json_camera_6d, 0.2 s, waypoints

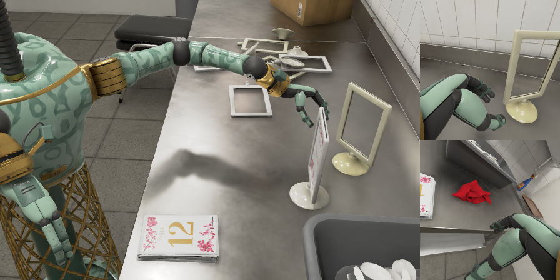R -255 157 662, 0 79 61, 65 46 -60, 81, tips 13 -10 103, 18 89 104, 3 90 105. L 267 -51 1019, 40 91 -7, -84 33 -43, 35, tips 13 -16 104, 18 -63 105, 3 -64 105. Camera 663, 0 -79 -61
{"right": {"position": [-0.255, 0.157, 0.662], "rotation": [0.758, -0.393, 0.521, 0.653, 0.462, -0.600], "gripper": 0.081, "thumb": [0.013, -0.010, 0.103], "index": [0.018, 0.089, 0.104], "middle": [0.003, 0.090, 0.105]}, "left": {"position": [0.267, -0.051, 1.019], "rotation": [0.368, -0.233, -0.900, -0.839, 0.334, -0.430], "gripper": 0.035, "thumb": [0.013, -0.016, 0.104], "index": [0.018, -0.063, 0.105], "middle": [0.003, -0.064, 0.105]}}

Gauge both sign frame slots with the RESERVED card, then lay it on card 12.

{"right": {"position": [-0.253, 0.158, 0.662], "rotation": [0.758, -0.394, 0.520, 0.652, 0.462, -0.601], "gripper": 0.081, "thumb": [0.013, -0.010, 0.103], "index": [0.018, 0.089, 0.104], "middle": [0.003, 0.090, 0.105]}, "left": {"position": [0.246, -0.043, 1.006], "rotation": [0.249, -0.173, -0.953, -0.936, 0.211, -0.283], "gripper": 0.031, "thumb": [0.013, -0.019, 0.104], "index": [0.018, -0.064, 0.105], "middle": [0.003, -0.062, 0.105]}}
